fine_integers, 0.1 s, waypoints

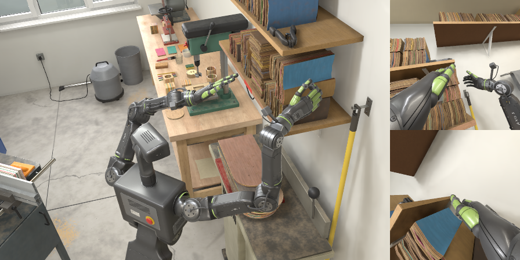R 337 -523 732, 91 38 19, 29 -89 36, 0, tips 64 96 79, 23 81 105, 5 84 111, -13 78 106, -31 69 91. L 240 -285 659, 8 -93 -36, -36 31 -88, 28, tips 56 -104 75, 27 -140 101, 5 -154 102, -17 -144 98, -40 -121 88. Camera -820 -898 1467, 64 47 -60, 54 -84 -9
33737,-52307,73157,-18424,-7437,-24152,0,6408,9581,7945,2308,8070,10467,514,8423,11102,-1342,7822,10560,-3129,6904,9072,24023,-28454,65918,5157,-24284,16872,2826,5556,-10380,7477,2660,-14045,10079,476,-15367,10180,-1739,-14433,9766,-3951,-12068,8812

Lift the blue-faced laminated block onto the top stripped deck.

38423,-54076,73607,-18422,-7431,-24147,0,6476,9618,7962,2297,8112,10504,529,8508,11182,-1351,7888,10591,-3132,6900,9067,24069,-28610,65962,5264,-24240,16809,2916,5566,-10355,7438,2676,-14237,9772,434,-15316,10182,-1731,-14427,9760,-3974,-12307,8498
